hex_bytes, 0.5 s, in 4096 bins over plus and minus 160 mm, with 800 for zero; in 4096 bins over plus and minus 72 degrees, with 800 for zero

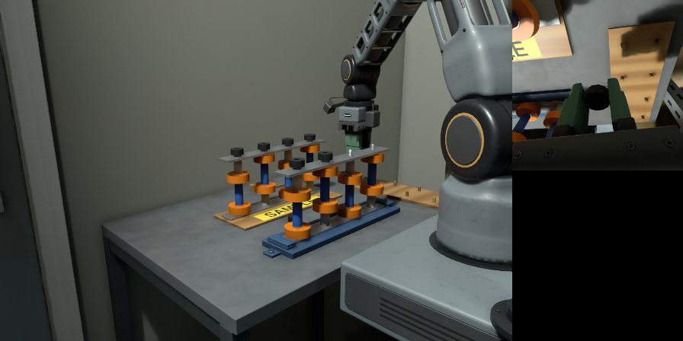R 242 206 1004, 0 100 0, 71 0 71, 26. Base. Camera 1182, -1 25 97, 100 3 0

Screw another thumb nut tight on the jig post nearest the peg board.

5564205867FE8012E4FFF800800800
